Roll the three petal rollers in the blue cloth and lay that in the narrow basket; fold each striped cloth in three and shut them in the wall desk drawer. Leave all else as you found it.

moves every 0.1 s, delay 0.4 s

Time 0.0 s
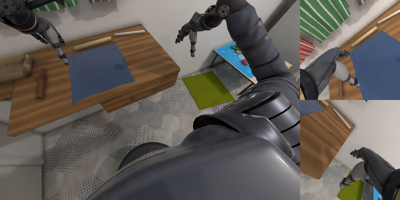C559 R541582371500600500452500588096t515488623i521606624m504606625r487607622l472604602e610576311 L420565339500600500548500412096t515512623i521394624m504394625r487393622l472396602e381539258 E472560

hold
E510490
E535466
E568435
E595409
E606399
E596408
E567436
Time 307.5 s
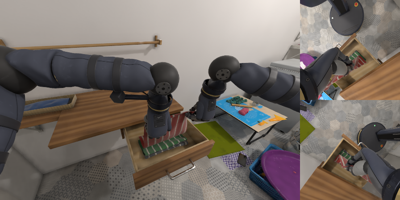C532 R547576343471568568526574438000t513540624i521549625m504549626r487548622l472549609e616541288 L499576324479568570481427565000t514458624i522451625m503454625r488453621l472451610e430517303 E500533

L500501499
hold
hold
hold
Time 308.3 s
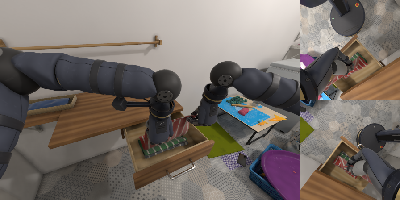C532 R548579341472568567527573437000t513540624i521549625m504549626r487548622l472549609e618543286 L500578321480568570481427565000t514458624i522451625m503454625r488453621l472451610e431518304 E500533

R497510507 L497510507499500500500e498503501
R496510511499499500500 L496509510
R495509512 L495509512
R495508512499500500500 L495509512499501499500
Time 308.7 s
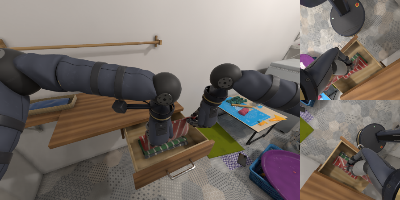C532 R548581341472568567527573437000t513540624i521549625m504549626r487548622l472549609e618544286 L499581321479568570481427565000t514458624i522451625m503454625r488453621l472451610e431519304 E500533

R495509511e492500508 L494509512
R495509512499500499500e492499508 L494508512499500500500
R495508512 L495508511
R495508512 L495509511499500500500
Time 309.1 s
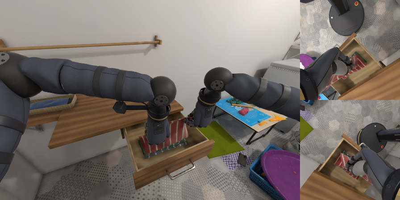C532 R546585345471569566527572436000t513540624i521549625m504549626r487548622l472549609e615545289 L498585326480569569481428566000t514458624i522451625m503454625r488453621l472451610e429522305 E500533

R495509511499500500500 L495509512
R495509511 L495509512499500499500
R495509512 L495509512
R495509512 L495508512
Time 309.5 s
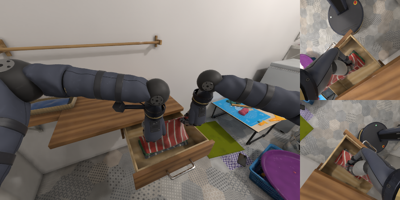C532 R544588350472570566528571436000t513540624i521549625m504549626r487548622l472549609e613545292 L496588330480570569481429567000t514458624i522451625m503454625r488453621l472451610e428524306 E500533

R495508511 L495508512
R495508511 L495508511
R495508512 L495508511
R495509512499500499500 L495509512499500500500
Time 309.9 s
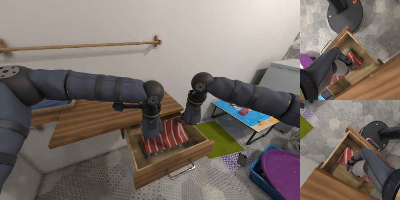C532 R542593356472571565528571435000t513540624i521549625m504549626r487548622l472549609e608548296 L493593336481571568480429568000t514458624i522451625m503454625r488453621l472451610e426528307 E500533

R495508512 L495509512e499504501
R495508512 L495509512
R495508511 L495508511
R495509511 L495508512
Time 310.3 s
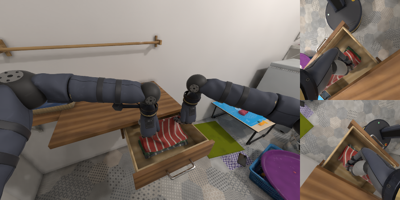C532 R540597361472571564528570434000t513540624i521549625m504549626r487548622l472549609e605549299 L491596341481571567481430569000t514458624i522451625m503454625r488453621l472451610e425531308 E500533

R495509512 L495509512
R495508511 L495508511
R496507509 L496507509
R497505507 L497505507
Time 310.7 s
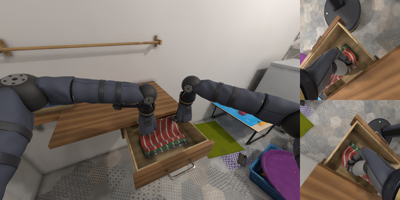C532 R538600365473572564528570434000t513540624i521549625m504549626r487548622l472549609e601550301 L489600346481571567481430569000t514458624i522451625m503454625r488453621l472451610e424533309 E500533

R498503505 L498504505499500500500
R499502503
Re498495501
hold
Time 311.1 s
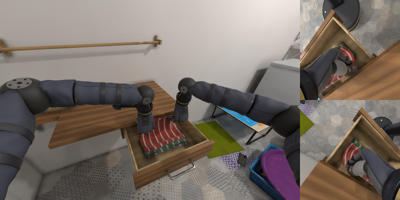C532 R536603370473572564528570434000t513540624i521549625m504549626r487548622l472549609e598552304 L487603350481571567480430569000t514458624i522451625m503454625r488453621l472451610e424536309 E500533

hold
R500499499499500500500
hold
R500501499 L500501500
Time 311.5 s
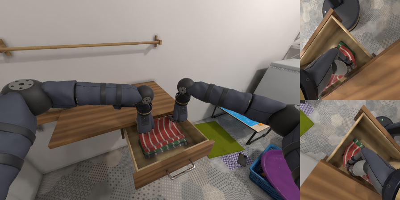C532 R536604371473572564528570434000t513540624i521549625m504549626r487548622l472549609e596551304 L487604351481572567480431569000t514458624i522451625m503454625r488453621l472451610e424537310 E500533

R501504498499500499500 L501504498498500499500
R502507496497500499500 L502507496497500499500
R502510494496500498500 L503510495496500499500
R503511492495500498500 L504511493496500499500
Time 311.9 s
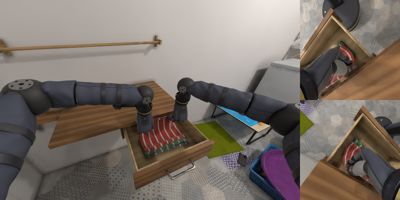C532 R536604371473572564528569434000t513540624i521549625m504549626r487548622l472549609e596551304 L487604351481572567480431569000t514458624i522451625m503454625r488453621l472451610e424537310 E500533

R503510491495500498500 L505510491496500498500
R504509490496500498500 L505509490495500498500
R504509489496500498500 L505509489495500499500e502502501
R505509489496500499500 L505509490496500499500
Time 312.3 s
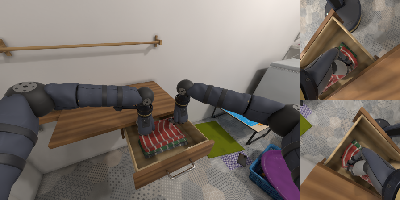C532 R536607369474575561530566431000t513540624i521549625m504549626r487548622l472549609e596552305 L488607349482575563480434572000t514458624i522451625m503454625r488453621l472451610e424539310 E500533

R505508490496500499500 L505508490496500499500
R505508489496500498500 L505508489496500499500
R505508489496500498500 L505507489496500499500
R505507489496500498500 L506507489496500499500
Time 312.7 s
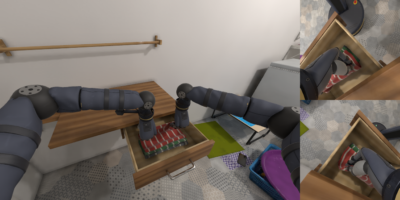C532 R538612364476580556531560427000t513540624i521549625m504549626r487548622l472549609e597554304 L490612345483580558478439577000t514458624i522451625m503454625r488453621l472451610e425541311 E500533

R505506489497500499500 L506507489496500499500
R505506489497500499500 L505506489497500499500
R505506490497500499500 L505505490497500499500
R504504491497500499500 L504505492497500499500
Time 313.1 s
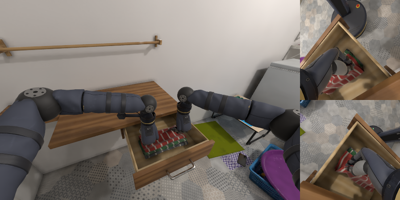C532 R541615359478583551533556423000t513540624i521549625m504549626r487547622l472549609e598555303 L493615340484583553477444580000t514458624i522451625m503454625r488453621l472451610e426543311 E500533

R503503493498500499500 L503504494498500499500
R502502496498500499500 L501502496499500499500
hold
L500500500
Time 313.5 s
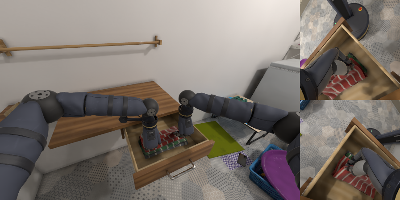C532 R543618354480586547534551421000t513540624i521549625m504548626r487547622l472549609e601557302 L495618335486586549477449583000t514458624i522451625m503454625r488453621l472451610e427546312 E500533

hold
hold
hold
Rt505531484i498484492m500492495r500502500l500502500 Lt505471485i498516492m502506495r500498501l499498500
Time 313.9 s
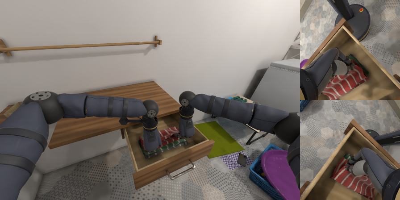C532 R543619353480587545534550420000t513540624i521549625m504548626r487547622l472549609e601557302 L496619334487586548476450583000t514458624i522451625m503454625r488453621l472451610e427547312 E500533

Rt503512494i499500499m499506499r500507500l498510501 Lt503490495i500499500m501493500r499488502l498489501
Rt502487500i500519501m500523502r499526502l499522501 L500499499t502515500i500482500m500480500r499477502l499478501
Rt502478501i500523500m501523500r499525500l500522500 Lt502524501i500478500m501475500r500478500l500478500
Rt502474501r500518499l501513499 Lt501527501i499478498m501480499r501486499l501488499
Rt500487500i500511499m500507498r501506498l502507499 Lt500514501i500489500m501490500r501493498l502493499
Rt500497500i500504500l501504499 Lt500504500i500497500r500497499l501496499
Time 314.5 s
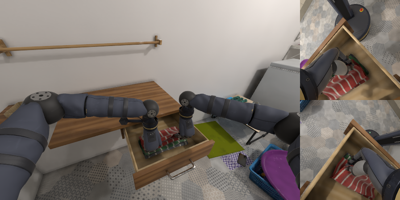C532 R543619353480587545534550420000t513541623i521552626m503553625r487553622l471556610e601557302 L496619334487587548476450583000t514457623i521447626m503448626r487445623l471444610e427547312 E500533

Rm500501500 Lt500499500
Lm500501500
Ll500499500
R501499499
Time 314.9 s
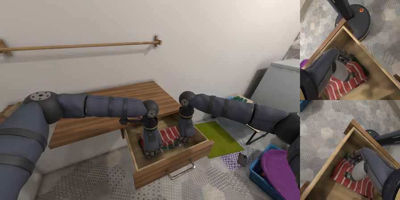C532 R543619353480587545534550420041t515518624i521574625m504574625r487575622l472575610e601557302 L496619334487587548476450583042t515482624i521425625m504425625r488426622l472426610e427547312 E500533

L500499499
R501499499
R501499499 L500499498
R501498499 L500499498
R501498499 L500498499
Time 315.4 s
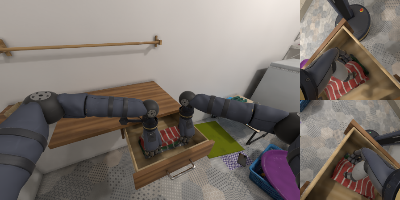C532 R544619353480587545534550420040t515519625i521575626m504574625r488575621l472577609e601557302 L496619334486587548476450583040t515481624i521425625m504426625r487426621l472423609e427546312 E500533

R502498499 L500498499
L500499498
R501499499 L500499498
R501499499 L500499499
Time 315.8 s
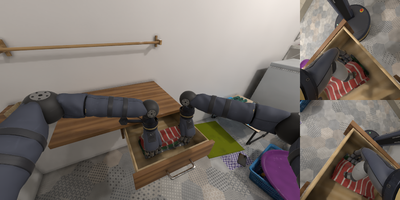C532 R544618353480587545534550420040t515519625i521575626m504574625r488575621l472577609e602557302 L496618333486587548476450583040t515481624i521425625m504426625r487426621l472423609e427546312 E500533

R501499499 L500499499
R501499499 L500499499
hold
hold
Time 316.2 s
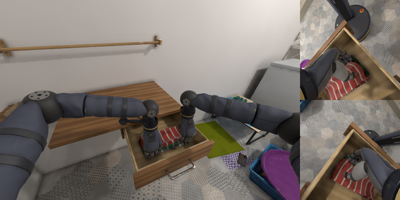C532 R545618352480587545534550420040t515519625i521575626m504574625r488575621l472577609e602556301 L496618333487587548476450583040t515481624i521425625m504426625r487426621l472423609e426546312 E500533

hold
R500496499498500499500 L501496499497500500500
R500491498496500498500 L501491498495500499500
R501483498498500499500 L501483497e498490498
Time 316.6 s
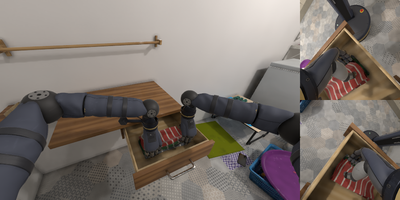C532 R545618352480587545534550420040t515519625i521575626m504574625r488575621l472577609e603556301 L496617332487587548476450583040t515481624i521425625m504426625r487426621l472423609e426546312 E500533

R502476498501500500500 L500477497501499500500
R503473497504500502500 L500473496505499501500
R502473497507500503500 L500473496507500502500
R503474497508500504500e513486489 L500473495509500503500
